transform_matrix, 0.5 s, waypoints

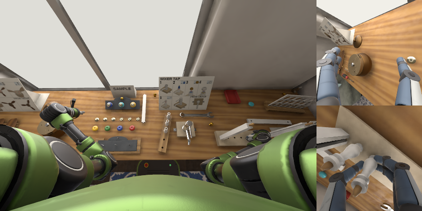R 343 -686 65, 19 -21 -96, -62 73 -28, 20, tips 0 -18 145, 12 19 146, -12 19 146. L 482 590 225, 46 63 -63, 7 -73 -68, 126, tips 0 75 145, 12 -74 147, -12 -74 147. Base. Head 0 60. Camera 150 0 910, 47 0 -88, 0 -100 0
right matrix: -0.761 -0.621 0.189 0.343 -0.649 0.731 -0.210 -0.686 -0.008 -0.282 -0.959 0.065; gripper: 0.020; thumb: 0.000 -0.018 0.145; index: 0.012 0.019 0.146; middle: -0.012 0.019 0.146
left matrix: 0.887 0.069 0.456 0.482 -0.265 -0.733 0.626 0.590 0.377 -0.676 -0.633 0.225; gripper: 0.126; thumb: 0.000 0.075 0.145; index: 0.012 -0.074 0.147; middle: -0.012 -0.074 0.147
base: 0.000 0.000 0.000
head: 0.002 1.048

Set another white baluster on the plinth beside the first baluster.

right matrix: -0.761 -0.621 0.190 0.343 -0.649 0.731 -0.210 -0.685 -0.008 -0.283 -0.959 0.060; gripper: 0.023; thumb: 0.000 -0.020 0.145; index: 0.012 0.021 0.146; middle: -0.012 0.021 0.146
left matrix: 0.887 0.069 0.456 0.482 -0.265 -0.733 0.626 0.590 0.378 -0.677 -0.632 0.225
